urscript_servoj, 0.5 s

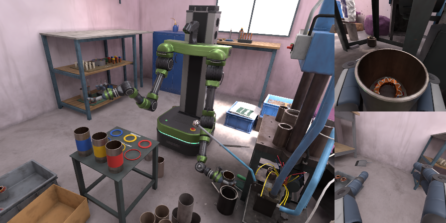R joints -4 32 104 -40 -72 105, 700 -380 633, 27 -96 -9, -90 -28 34, 100, tips 0 -59 145, 12 58 146, -12 58 146. L joints 19 13 36 -106 -66 -133, 362 565 117, -51 85 -11, 86 51 0, 34, tips 0 29 144, 12 -21 142, -12 -22 143. Torso joints 10. Base. Camera 1463 673 1119, -76 -47 -45, -54 84 4
servoj([-0.0704, 0.5659, 1.8175, -0.6921, -1.2633, 1.8342]) # right
rq_move(53) # right
set_thumb([0.000, -0.059, 0.145]) # right
set_index([0.012, 0.058, 0.146]) # right
set_middle([-0.012, 0.058, 0.146]) # right
servoj([0.3359, 0.2271, 0.6281, -1.8505, -1.1451, -2.3134]) # left
rq_move(187) # left
set_thumb([0.000, 0.029, 0.144]) # left
set_index([0.012, -0.021, 0.142]) # left
set_middle([-0.012, -0.022, 0.143]) # left
set_torso([0.010])
set_base([0.000, 0.000, 0.0000])

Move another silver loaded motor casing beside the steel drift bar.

servoj([0.3352, 0.2211, 0.6446, -1.8329, -1.1348, -2.3189]) # left
rq_move(76) # left
set_thumb([0.000, 0.055, 0.145]) # left
set_index([0.012, -0.057, 0.145]) # left
set_middle([-0.012, -0.057, 0.145]) # left
set_base([0.000, 0.000, -0.0004])
